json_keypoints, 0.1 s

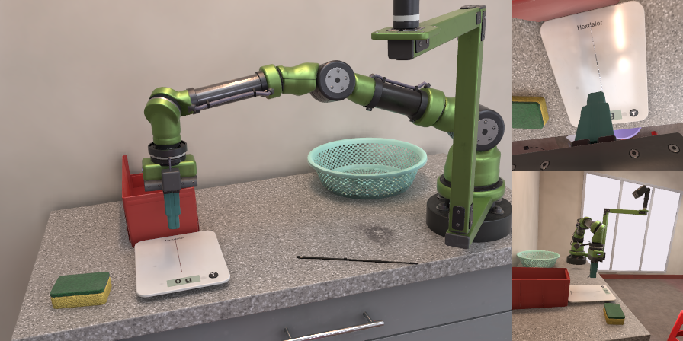R 447 415 105, 5 2 -100, -71 -70 -5, 0. Camera -221 1122 540, 52 -78 -34, -84 -53 -7
{"arm": {"points": [441.4, 412.0, 224.7, 454.1, 421.9, 105.4, 439.9, 407.8, 104.4]}}

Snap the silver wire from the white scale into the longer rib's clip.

{"arm": {"points": [429.5, 429.2, 183.9, 441.0, 440.4, 64.0, 419.7, 419.2, 63.8]}}
